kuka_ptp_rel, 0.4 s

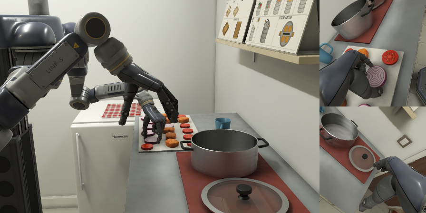R joints 94 77 -53 123 88 -92 14, 358 -333 271, 0 0 -100, 99 17 0, 96, tips 15 -12 123, 21 106 124, 4 106 125, -13 107 122, -28 104 102. L joints 93 43 -97 110 69 -71 -28, 374 205 23, -12 -12 -98, -71 71 0, 39, tips 15 -9 124, 15 -83 125, 6 -43 69, -10 -40 61, -21 -40 55. Torso joints 654. Base. Camera 358 -1072 490, 4 97 -25, 100 -5 -2

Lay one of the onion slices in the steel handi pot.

R: PTP_REL {A1 0.05, A2 -0.05, A3 -0.01, A4 0.00, A5 0.00, A6 0.01, A7 -0.06}
L: PTP_REL {A1 -4.95, A2 3.40, A3 6.19, A4 3.47, A5 2.40, A6 -2.80, A7 7.15}
L: GRIP(24.5)
L: SET_middle({middle_x 0.0, middle_y -0.1, middle_z -1.5})
L: SET_ring({ring_x 0.0, ring_y -1.0, ring_z -0.4})
